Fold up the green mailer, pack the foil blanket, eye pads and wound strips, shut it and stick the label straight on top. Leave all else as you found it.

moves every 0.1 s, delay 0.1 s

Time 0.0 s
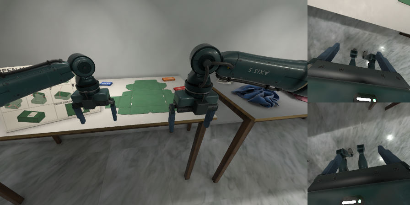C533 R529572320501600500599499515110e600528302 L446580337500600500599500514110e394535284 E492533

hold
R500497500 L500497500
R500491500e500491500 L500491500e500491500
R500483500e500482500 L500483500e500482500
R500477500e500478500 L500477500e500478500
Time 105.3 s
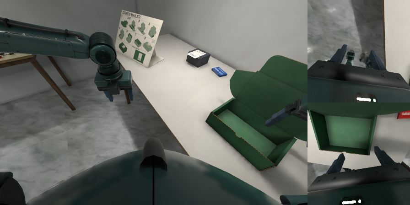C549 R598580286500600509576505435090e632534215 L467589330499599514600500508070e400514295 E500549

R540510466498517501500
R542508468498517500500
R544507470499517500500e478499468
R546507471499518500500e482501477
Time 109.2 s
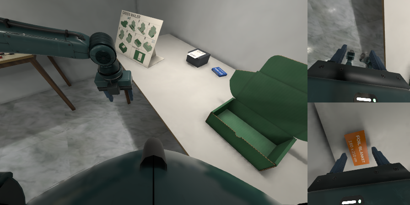C549 R691612303503600496422500438074e631546259 L467589330499599514600500508070e400514295 E500549

R500511500
hold
hold
R500499500500500500478
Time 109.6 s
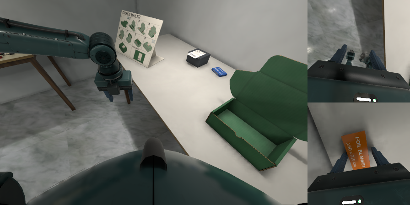C549 R691617303503600496422500437074e630548261 L467589330499599514600500508070e400514295 E500549

hold
hold
hold
hold
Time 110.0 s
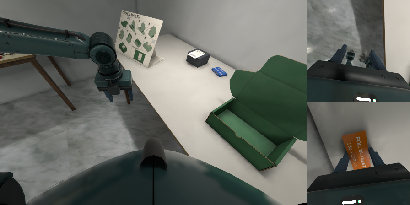C549 R691617303503600496422500437058e630548261 L467589330499599514600500508070e400514295 E500549

hold
R500498500500500500494
R500485500
R500471500
R500465500
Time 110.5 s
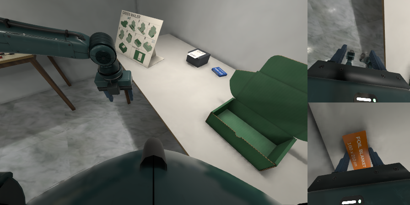C549 R690615303503600496422500437057e630547260 L467589330499599514600500508070e400514295 E500549

R500467500
R500480500
hold
R500500500
